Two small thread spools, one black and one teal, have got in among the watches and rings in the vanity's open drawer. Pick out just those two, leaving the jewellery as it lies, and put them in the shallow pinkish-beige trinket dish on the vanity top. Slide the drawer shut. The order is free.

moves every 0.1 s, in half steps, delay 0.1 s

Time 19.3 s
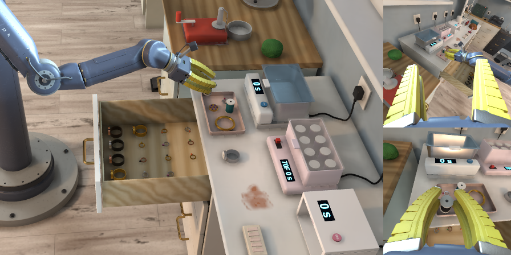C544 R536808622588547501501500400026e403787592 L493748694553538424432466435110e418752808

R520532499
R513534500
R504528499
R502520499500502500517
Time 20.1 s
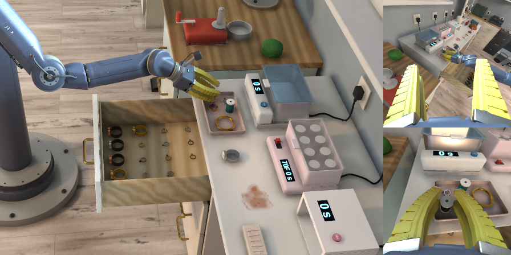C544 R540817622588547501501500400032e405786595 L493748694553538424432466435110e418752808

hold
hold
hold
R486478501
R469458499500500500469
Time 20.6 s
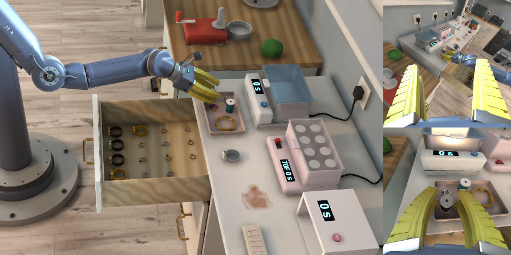C544 R540817622588547501501500400044e406786595 L493748694553538424432466435110e418752808

R444456488501502502500e456522471
R427470476500502503500e440530466
R411490468501502504500
R403504462501504504500
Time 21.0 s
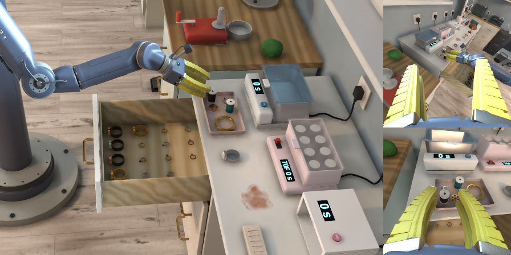C544 R529809620588548500500500400041e397790589 L493748694553538424432466435110e418752808

R399512460499504506500
R399512460499504506500e413524461
R401512459499504506500e410520464
R401512459502506506500
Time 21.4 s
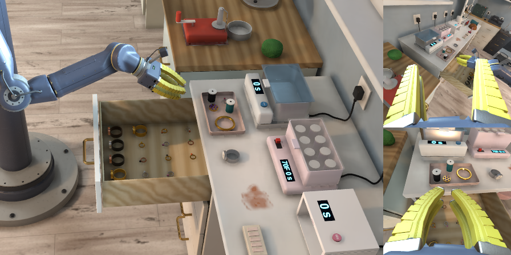C544 R508810612586551498497500400014e379796580 L493748694553538424432466435110e418752808

R401512459502506506500
R399514460499504506500
R399514460499504506500e407500464
R399512460499504506500e406498468
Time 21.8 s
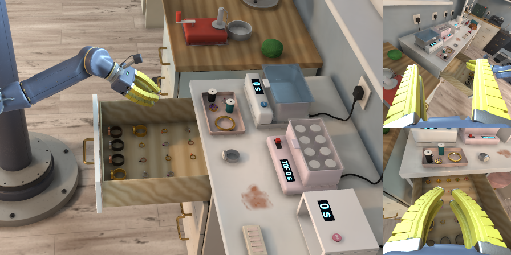C544 R489812604584554495494501400014e360797571 L493748694553538424432466435110e418752808

R399512460501504507500e406490465
R399514460501506507500
R399514460
R401512459501504504500
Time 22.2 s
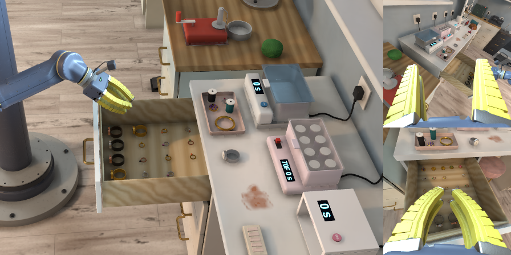C544 R465815595581558493491501400014e340796563 L493748694553538424432466435110e418752808

R401512459501504507500e404466466
R401512459499506506500
R401514461499506506500
R405520460499504506500
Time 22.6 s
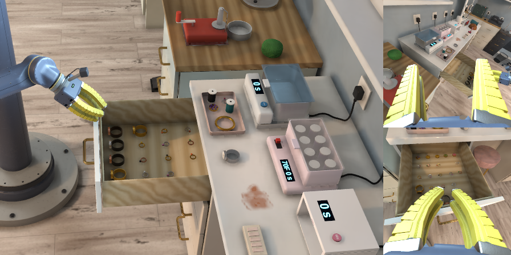C544 R443818586578561490488501401014e319788556 L493748694553538424432466435110e418752808

R421546468499504506500e421466494
R446574477e440490517
R476594489e471512531
R500598497501502502500e497528535
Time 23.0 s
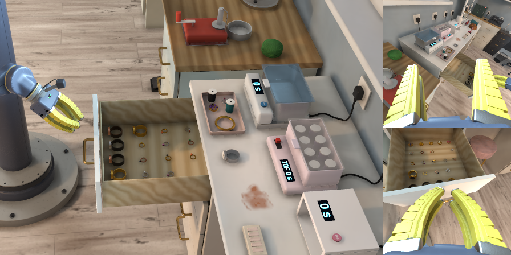C544 R427827579576564488485500401014e302781554 L493748694553538424432466435110e418752808

R518578504e518532532
R524554504e524526524
R517526502
hold
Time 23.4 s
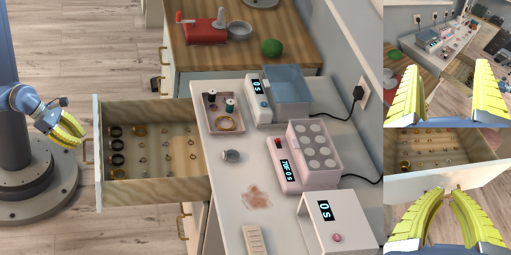C544 R429844579576564488484501401014e304787560 L493748694553538424432466435110e418752808

hold
hold
R515500503
R532500505498498501500
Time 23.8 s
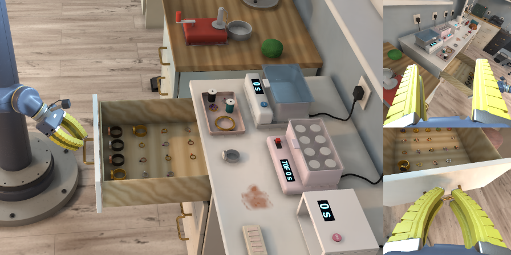C544 R430845580576564488484500401014e305787561 L493748694553538424432466435110e418752808

R549500507
R557500508
R576500512e568528515
R590500513
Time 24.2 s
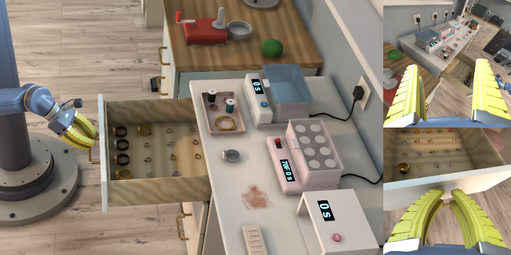C544 R441845581575565488485500401014e314790560 L493748694553538424432466435110e418752808

R601500515
R604500515
R604498515e595520527
R602498516
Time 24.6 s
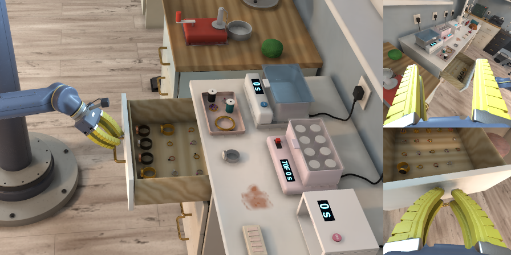C544 R462845584575565488485499401014e334796564 L493748694553538424432466435110e418752808

R602498516
R602498516
R602500516e596502534
R602500516e594498538
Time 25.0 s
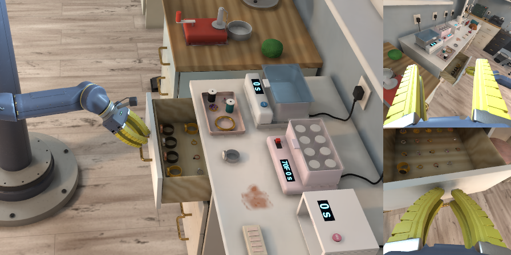C544 R484845588575565488485499401014e355798570 L493748694553538424432466435110e418752808

R604500515e595492537
R601498515
R592498514
R584498513
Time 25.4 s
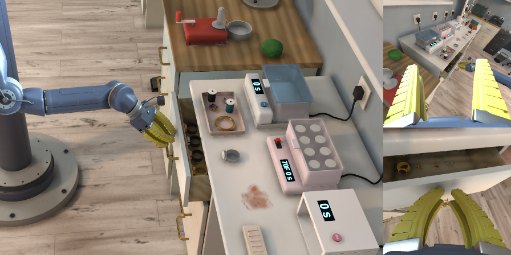C544 R506845591575565488485500401014e376796578 L493748694553538424432466435110e418752808

R564500510
R546500507
R527500505
R515500503
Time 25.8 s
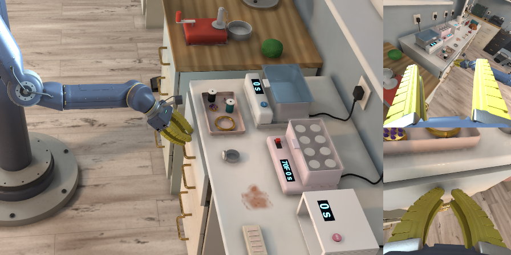C544 R519845593575565488485500401014e390792583 L493748694553538424432466435110e418752808

R508500501
R508500501
R508498501
R508498501
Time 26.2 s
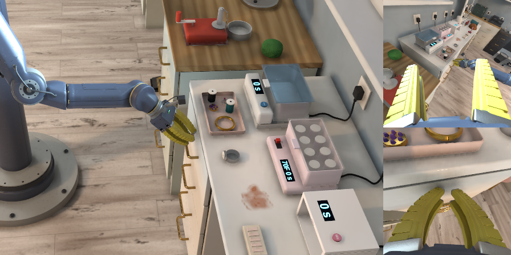C544 R521845593575565488485500401014e393791584 L493748694553538424432466435110e418752808

R508500501
R508500501
hold
hold
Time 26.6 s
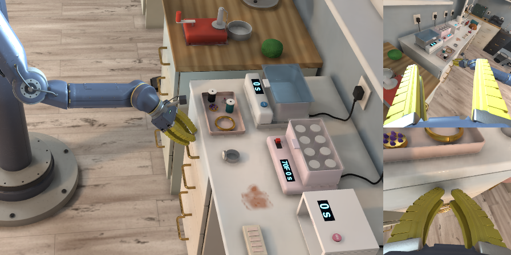C544 R521845593575565489485500401014e394790584 L493748694553538424432466435110e418752808

R486494498500500500526e482510499
R463488496500502500540
R437480491500502500540
R427470492500500500540
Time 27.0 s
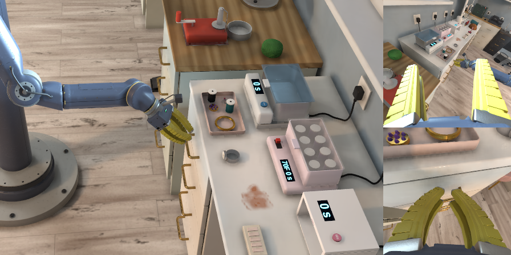C544 R516843593576565488485500401014e390792583 L493748694553538424432466435110e418752808

R424460494500500500540
R429454497500500500540
R445462498500500500531e448510480
R462472497
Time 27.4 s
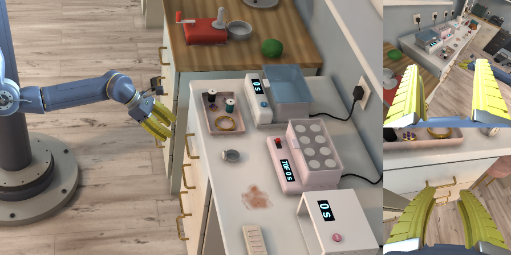C544 R501834592576564488485500401059e375795575 L493748694553538424432466435110e418752808

R480486501
hold
hold
R500500500
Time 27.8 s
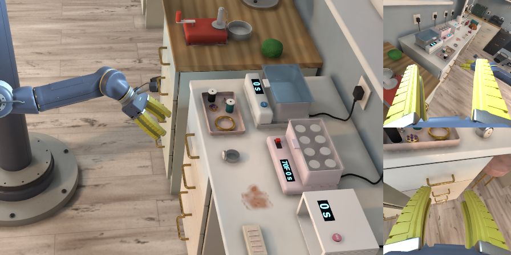C544 R497832592576564488485500401070e370796574 L493748694553538424432466435110e418752808

hold
hold
hold
hold
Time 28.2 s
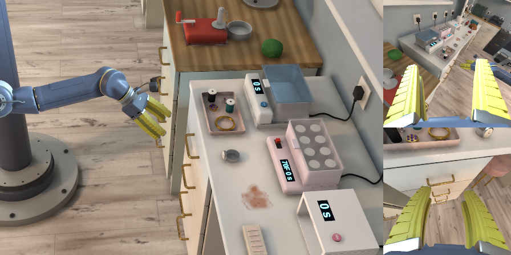C544 R497832592576564488485500401070e370796574 L493748694553538424432466435110e418752808

hold
hold
hold
hold
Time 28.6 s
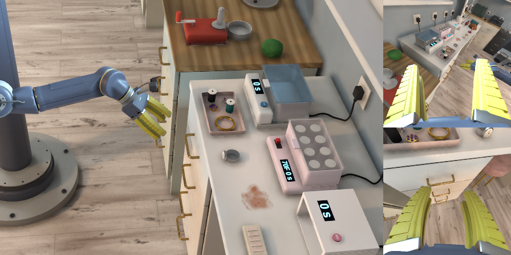C544 R497832592576564488485500401070e370796574 L493748694553538424432466435110e418752808

done
